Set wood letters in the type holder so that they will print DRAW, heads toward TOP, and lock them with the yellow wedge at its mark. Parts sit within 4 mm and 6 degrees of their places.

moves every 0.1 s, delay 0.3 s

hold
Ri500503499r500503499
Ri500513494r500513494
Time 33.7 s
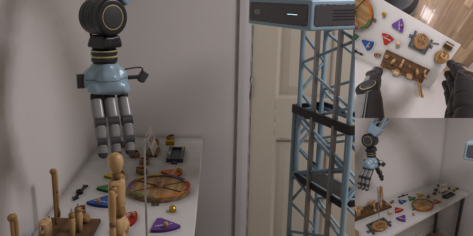C514 R461584536500600501533501406152t500408676i530590678m500590678r470590678e513421580

Ri500521490r500521490
Ri500528482r500528482
Ri500521485r500521485
Ri500512490r500512490
hold
Ri500508494r500508494
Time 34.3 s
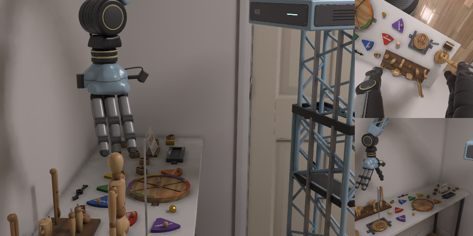C514 R461584536500600501533501406152t500408676i530611668m500590678r470611668e513421580

Ri500507494r500507494
R500500502500501500500t500504500m500497500
R500500506500502500500t500507500m500493500
R500500517500507500500t500510500m500490500
R500499531500514500500t500511500m500489500
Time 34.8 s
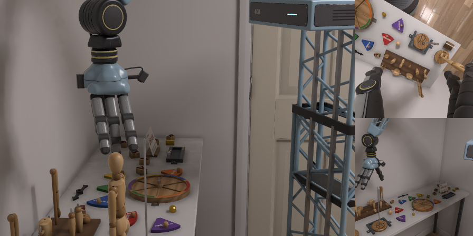C514 R461584536500600501533501406152t500407676i530623659m500590678r470623659e513421580

R500499546500521500500t500510499m500489499
R499499558500526500500t500508499m500489499
R500500564500529500500t500506499m500490499
R499500566500530500500t500506500m500490500
R500500565500529499500t500507500m500489500
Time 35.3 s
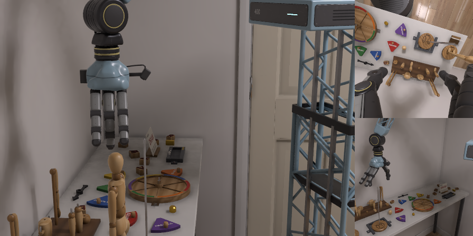C514 R461584551500600501509501400129t500422676i530625657m500574678r470625657e513417584

R499500565500529499500t500508500m500488500
R499500565500529500500t500509500m500488500e492492526
R500500565501529500500t500509500m500488500
R500500565501530500500t500509500m500488500
R500500565500530500500t500509500m500488500
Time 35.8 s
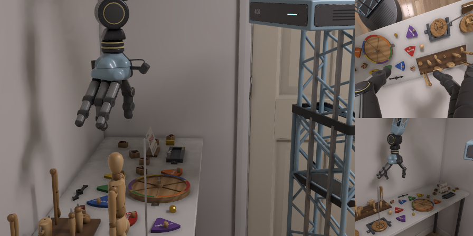C514 R460584586500600500455500411104t500431676i530625657m500558678r470625657e508410599

R500500566500529499500t500509500m500488500
R499500566500529499500t500509500m500488500
R499500564500529500500t500509500m500495500
R500500564500529500500t500509500m500495500
R500499565501529500500t500511500m500496500
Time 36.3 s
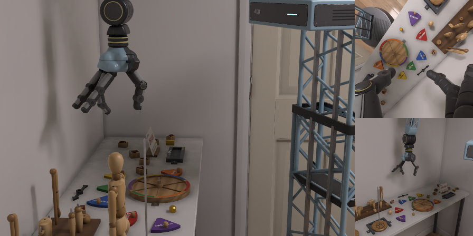C514 R460584618500600500417500444078t500441676i530625657m500543678r470625657e502407617

R500499566501529500500t500512500e494502530
R500500564500530500500t500512500e494503531
R500500564500530500500t500501500m500498500
R499500565500529500500t500503499i500498502m500493499r500498502
R500500565500529500500t500502500i500500499m500500501r500500499
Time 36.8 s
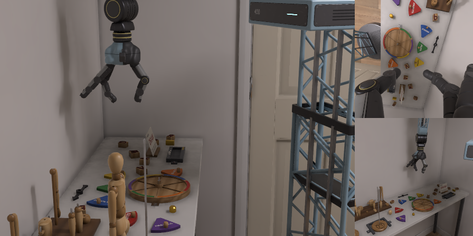C514 R460584656500600500400500501054t500456676i530625657m500533678r470625657e498406637

R500500565501529500500t500505500
R500500565501529500500t500505500i500501499m500503501r500501499
R500500564500529500500t500502500m500498499
R499500565500530500500t500502500i500503497m500501500r500503497e492515523
R499500563500529501500i500504496m500501500r500504496e492517520
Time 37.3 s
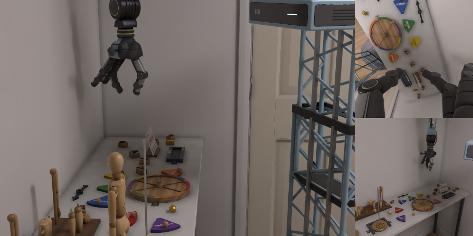C514 R459584691500600500416500554047t500462676i530621660m500532678r470621660e495410654

R500502559501526501500e492518521
R500508548501521500500
R500516534501515500500
R499522519501509500500
R500523507
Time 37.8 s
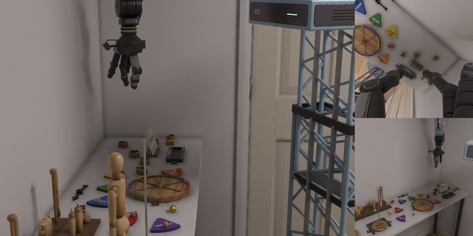C514 R459585725500600500454500589045t500464676i530621660m500532678r470621660e490418667

R500517501
R501509500500500501500
hold
hold
hold
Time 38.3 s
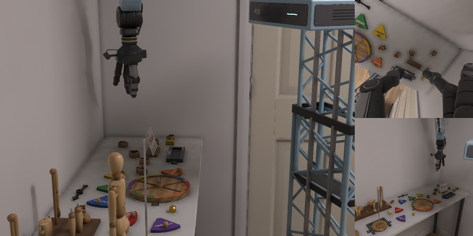C514 R458595732501600500465500594045t500464676i530621660m500533678r470621660e486429673

hold
hold
R500500500
R500502499
R500506499e499507498
R500511500e500512497
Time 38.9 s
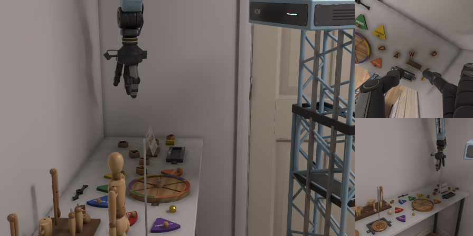C514 R458595732500600500465500594045t500464676i530621660m500533678r470621660e486429675

R500516500e500517498
R500520500e500520500
R500525500e499524502
R500527500e499525503
R500523500e500522501
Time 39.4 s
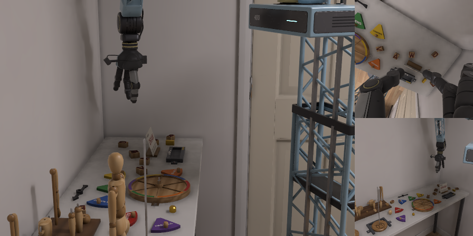C514 R458601732500600500465500594045t500464676i530621660m500533678r470621660e486434674

R500520500e500521500
R500520500e500520500
R500520500e500520500
R500520500e500520500
R500519500e500519500
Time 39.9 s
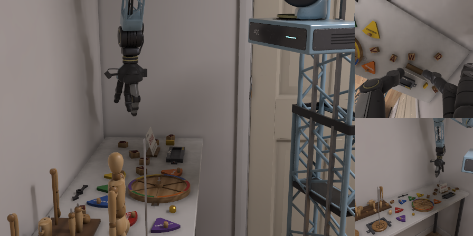C514 R458614732500600500465500594045t500464676i530621660m500533678r470621660e486446675

R500519500e500519500
R500518500e501518499
R500521500e500521500
R500520499e500520500
R500519500e500519500
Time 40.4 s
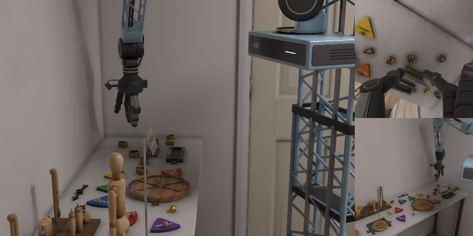C514 R458625732500600500465500594045t500464676i530621660m500533678r470621660e486457675

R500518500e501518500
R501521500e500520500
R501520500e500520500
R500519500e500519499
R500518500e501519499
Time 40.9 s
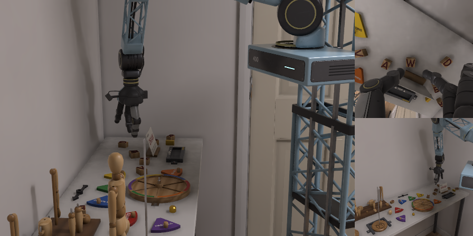C514 R458635732500600500465500594045t500464676i530621660m500533678r470621660e486468675

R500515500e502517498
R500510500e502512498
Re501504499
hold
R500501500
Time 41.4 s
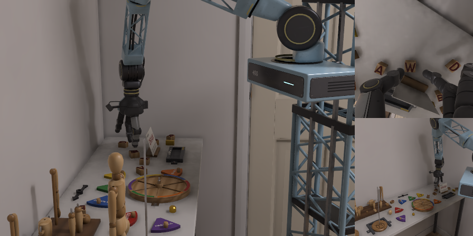C514 R458645732500600500465500594045t500464676i530621660m500533678r470621660e486478674

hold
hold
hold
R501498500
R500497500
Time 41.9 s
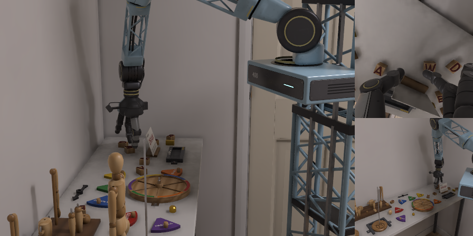C514 R458645732500600500465500594045t500464676i530621660m500533678r470621660e486479674

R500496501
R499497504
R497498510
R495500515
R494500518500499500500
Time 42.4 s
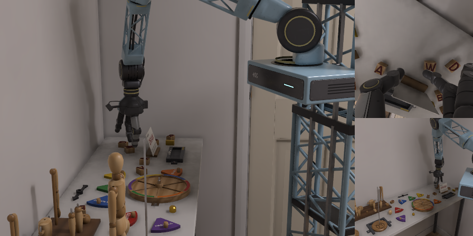C514 R458644732500600500465500594045t500464676i530621660m500533678r470621660e486478674

R494500518
R495500515
R497502511
R498503506
R499504502
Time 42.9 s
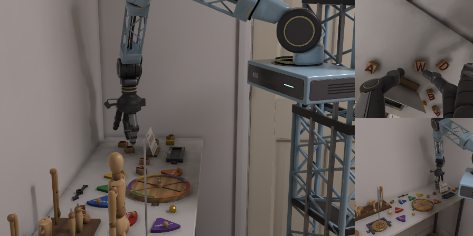C514 R455644740500600500464500593045t500464676i530621660m500533678r470621660e486481677

R500503500
hold
hold
hold
hold
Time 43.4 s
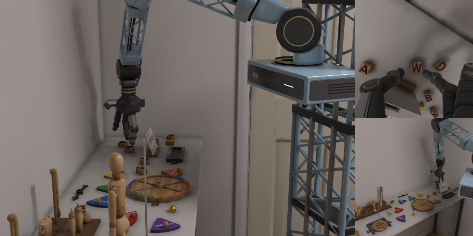C514 R455645743500600500464500593045t500464676i530621660m500533678r470621660e485484680

R499502501
R499504502500499500500
R498510504
R498514505
R499517504
R499515502
R500511500
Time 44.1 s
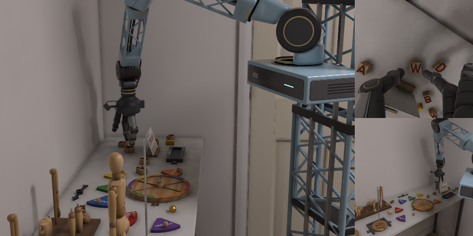C514 R454647744500600500463500593045t500464676i530621660m500533678r470621660e485485681

R500506500
R500502500
hold
hold
hold
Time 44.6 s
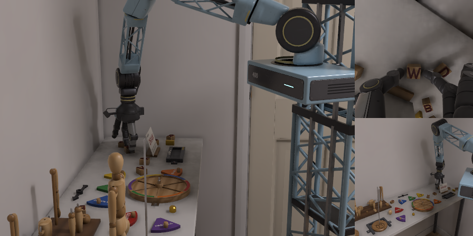C514 R454654745500600500463500593045t500464676i530621660m500533678r470621660e484491683

hold
Rt500504500i500504497m500496500r500504497
R500501500t500505500m500495500
Rt500505500m500495500
Rt500505500m500495500
Rt500505500m500496500
Rt500501500m500498500
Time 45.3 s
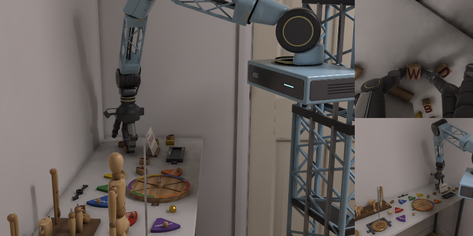C514 R454654745500600500463500593038t500467676i530624658m500529678r470624658e484491683

Rt500503499i500497502m500494498r500498502
R500499500t500506498i500493506m500489496r500493506
R500496500t500507498i500493506m500488496
R500489499t500508498i500492506m500488497r500492506
R501476499i500492506r500492506
R502464499i500492506r500492506e506475486
R506456498500502500500i500492505r500492505
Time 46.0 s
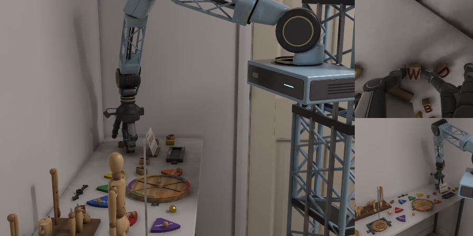C514 R454654745500600500463500593032t500471676i530621660m500526678r470621660e484491683

R512455493500504499500i500492505m500488496r500492505
R525456488500507499500i500492505r500492505
R537460481500510498500i500492505r500492505
R545472476500513497500i500492504r500492504
R548486473500514497500
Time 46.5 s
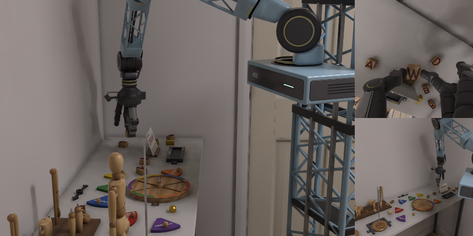C514 R456635743500600500466500594031t500471676i530607670m500525678r470608670e488476677

R549499472500515497500e509483484
R550507473500515497500i500496501r500496501e506490490
R548519473500514497500e502498501
R543530476500512497500e498506513
R533538483499508498500e493515524
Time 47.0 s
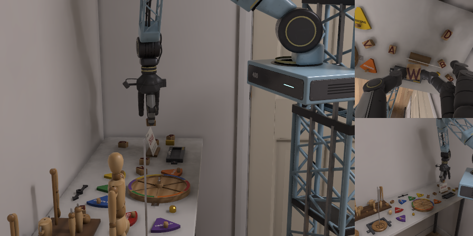C514 R480623731503600501489500599031t500471676i530598675m500525678r470598675e497458667

R522540489499505499500
R512534494
R505526497
R501514499
R499505500500500500500
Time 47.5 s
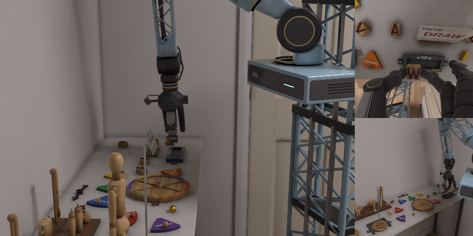C514 R499639720506600500508500600031t500471676i530594676m500525678r470595676e496462676

hold
R500500500
hold
hold
hold
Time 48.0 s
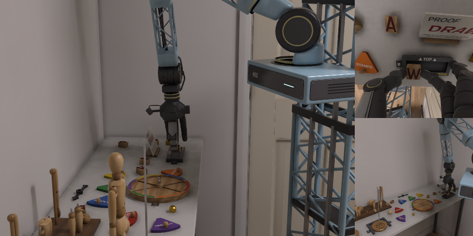C514 R500646720506600499508500600031t500471676i530594676m500525678r470595676e494467682

R500503499
R499505498500499500500
R499507498
R500508499
R500507500
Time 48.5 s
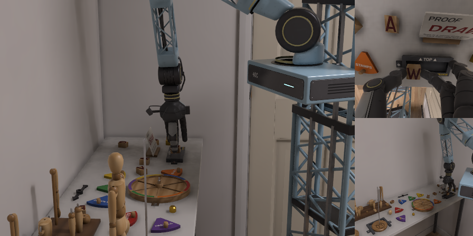C514 R501647720506600499508500600031t500471676i530594676m500525678r470595676e494468683

R500505500
R499503499
R498502499
R499502499500500502500
R500503498500500503500
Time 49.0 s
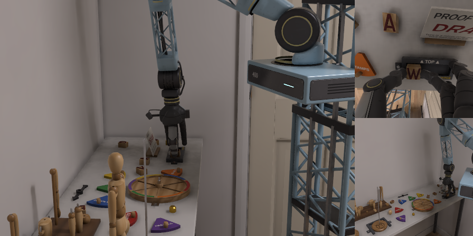C514 R500651719506600499507500600031t500471676i530594676m500525678r470595676e494470685

R502503500500500504500e523493542
R502502499500500504500e526494544
R503500500e517495526
R501499500500500501500e503499504
R500500499
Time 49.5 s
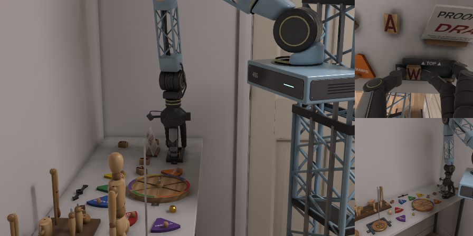C514 R500652719502600500507500600031t500471676i530594676m500525678r470595676e499469696

hold
hold
hold
Rt500506498m500492497e497500495
R500501500t500502499m500497499e494502491
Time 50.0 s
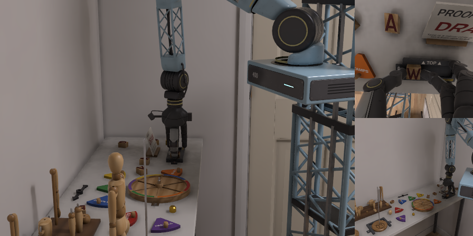C514 R500652718500600500507500600031t500471676i530594676m500525678r470595676e502468701

Rt500499500m500501500e495502493
hold
Rt500499500
Rt500499500m500501500
Rt500497500i500502499m500503500r500502499
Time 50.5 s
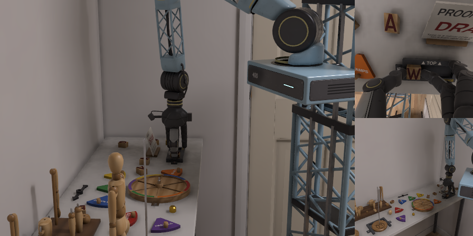C514 R500653718500600500507500600034t500470676i530594676m500527678r470595676e501469699

R500499500t500494500i500511495m500507500r500511495
R500495500t500495500i500520489m500506500r500516491e500496495
R499490499500502500500t500497500m500504500r500521488e498492487
R496484497500508500500i500516490m500501500r500519487e495489474
R492479497500513500500i500512491r500514490e493487464
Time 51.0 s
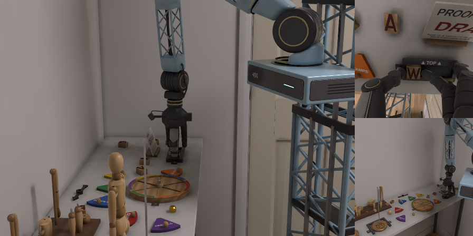C514 R500652719500600500507500600042t500466676i530600674m500531678r470600673e501469699

R489480496500517500500i500510492r500508493e492489460
R486487494500523500500e488497461
R483493493500528500500r500502498e486503462
R481496493500531500500r500502499
R480498493500532500500i500501499
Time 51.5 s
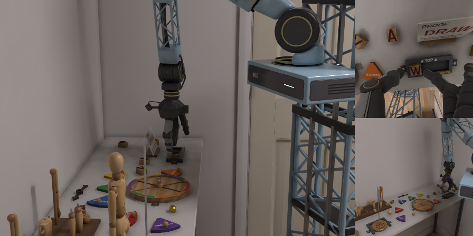C514 R497643717500600500529500596046t500464676i530622659m500533678r470623659e498463685

R480500493500532500500
R480501492500533500500
R479500492500533500500
R480500492500533500500e490512468
R479500493500533500500e490514469
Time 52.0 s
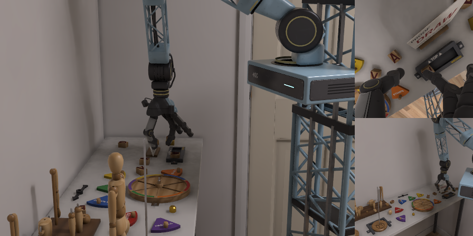C514 R486642713500600500577500564046t500464676i530624657m500533678r470625657e492466667

R480500493500533500500
R481501493500532501500
R485503494500526501500
R489506496500518500500
R493511498500510500500
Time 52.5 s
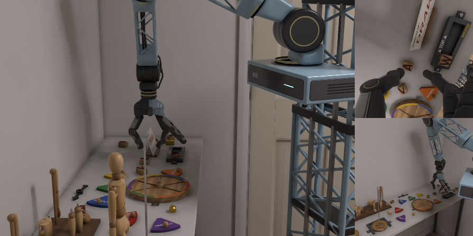C514 R476642709500600500600500507046t500464676i530624657m500533678r470625657e487473650

R498513499
R500509500
R500503501
hold
R500500500
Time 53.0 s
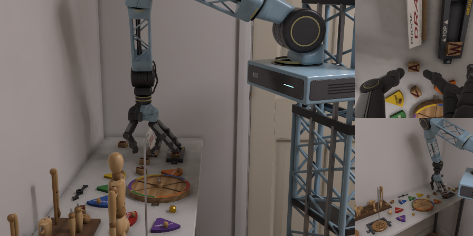C514 R472647707500600500599500483046t500464676i530624657m500533678r470625657e484479646

hold
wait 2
R501503500
R501507499
R500512499
R500516499e494514500
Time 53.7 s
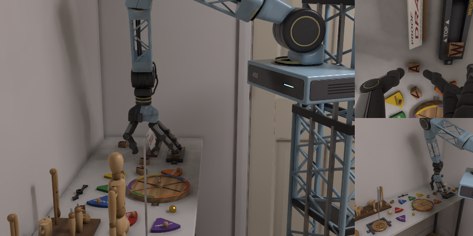C514 R471647707500600500599500484046t500464676i530624657m500533678r470625657e484479647

R501514499e495513500
R501509499e497507501
Re499502502
R500501501
hold
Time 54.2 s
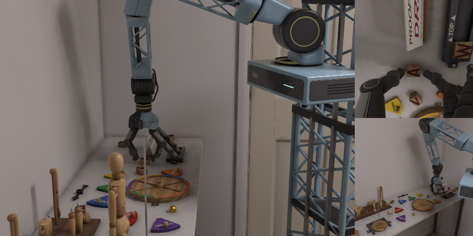C514 R472654707500600500599500484046t500464676i530624657m500533678r470625657e481485648

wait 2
R500501500t500504500m500496500
Rt500505500m500495500
Rt500505500m500495500
Rt500505500m500495500
Rt500505500m500495500
